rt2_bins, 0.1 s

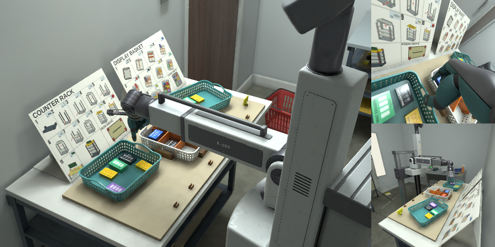R 718 -19 128, -4 5 -100, 63 -77 -6, 22, tips 15 19 122, 15 77 123, 6 36 87, -9 31 78, -18 32 70. Base. Camera -341 934 1139, 53 -63 -56, -76 -65 1

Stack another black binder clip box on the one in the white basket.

0 132 137 126 127 127 101 196 128 128 128 128 128 128 128 128 128 128 128 128 128 128 128 128 128 128
